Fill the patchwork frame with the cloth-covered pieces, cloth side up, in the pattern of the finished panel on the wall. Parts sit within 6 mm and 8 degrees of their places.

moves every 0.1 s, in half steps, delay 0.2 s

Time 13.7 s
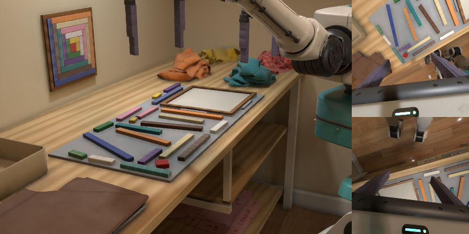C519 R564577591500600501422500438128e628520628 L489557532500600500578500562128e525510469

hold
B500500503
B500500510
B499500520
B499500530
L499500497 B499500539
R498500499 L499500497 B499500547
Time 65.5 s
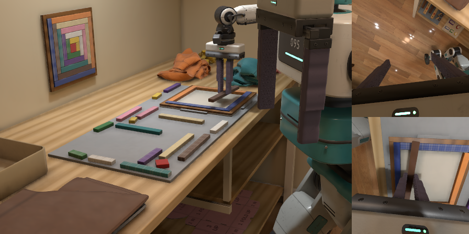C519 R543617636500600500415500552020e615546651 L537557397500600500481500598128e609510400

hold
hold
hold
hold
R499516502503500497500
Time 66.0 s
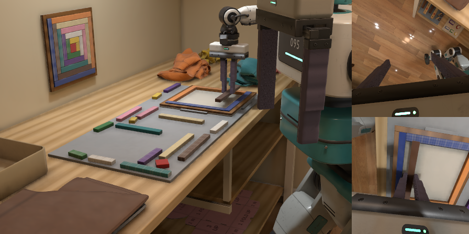C519 R546617639500600500411500545020e620546649 L537557397500600500481500598128e609510400

R498530504509500495500
R496522498
R496510494
R498510495497500503500
R500518496491500505510
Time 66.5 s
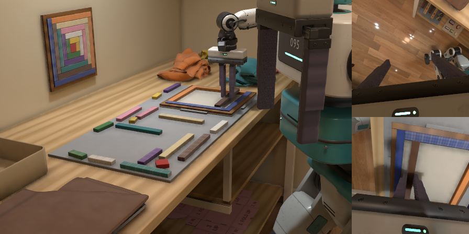C519 R545622640502600504411500545020e617546650 L537557397500600500481500598128e609510400

R501516498
R500508500
hold
R500502500
hold
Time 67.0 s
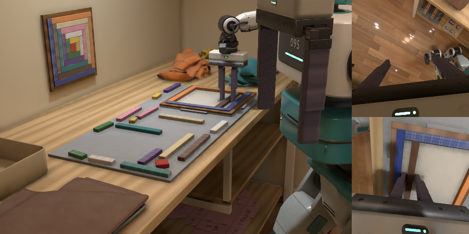C519 R545625639500600500411500545030e619546650 L537557397500600500481500598128e609510400

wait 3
R500498500494500493500
R500496500491500485500
R499496502490500482500
R500496500492500483500
R501496498492500483500
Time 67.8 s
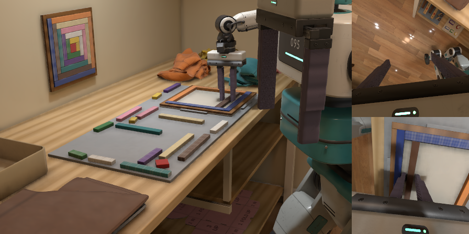C519 R545624639506600497411506545030e615546651 L537557397500600500481500598128e609510400

R501496498490500482500
R500498500490500482500
R503498497491500485500e469512510
R517498492495500491500
R527498488
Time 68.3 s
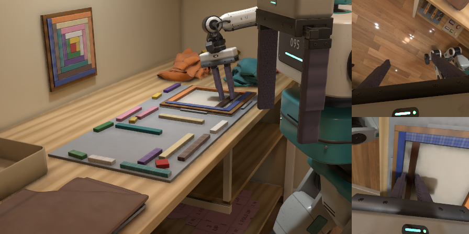C519 R545623639522597488414525544030e604546655 L537557397500600500481500598128e609510400

R526500488
R518500490
hold
hold
hold
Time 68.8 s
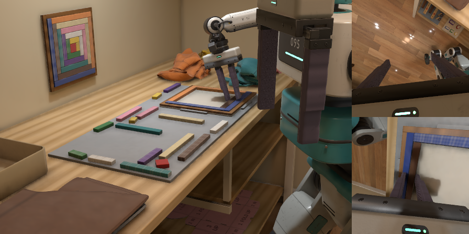C519 R551623637526596486415529543030e607546654 L537557397500600500481500598128e609510399

R495498502
R489494506
R488480508
R488468501
R486472478502500501500
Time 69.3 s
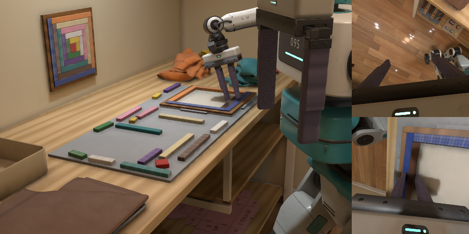C519 R550622637526596486415529543030e606546655 L537557397500600500481500598128e609510399

R481482451503498503500
R472488428504498506500
R467490410504500506500e452514513
R464492402502500505500e436518515
R463494404501500507500e422522511
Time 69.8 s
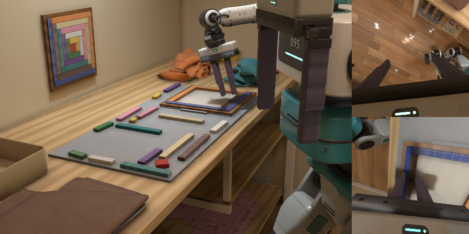C519 R544616628523597489414526543030e601547656 L537557397500600500481500598128e609510399

R463496404503500508500
R463498404503500508500
R464498402503500508500
R464498402503500508500
R464500402501500507500
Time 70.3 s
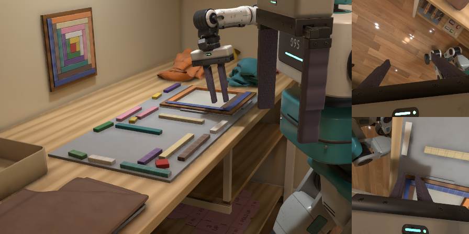C519 R534614601517598492412518544030e577552658 L537557397500600500481500598128e609510400

R464502402501500507500
R463502404503500508500
R463504404503500508500e389516429
R464504402503500508500
R464504402502500510500
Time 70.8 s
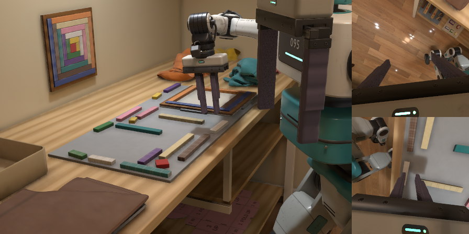C519 R524614574510599496411511544030e542560646 L537557397500600500481500598128e609510400

R464508402500500509500
R464508406501500507500
R470508422501500507500
R478508442501498507500
R487506470
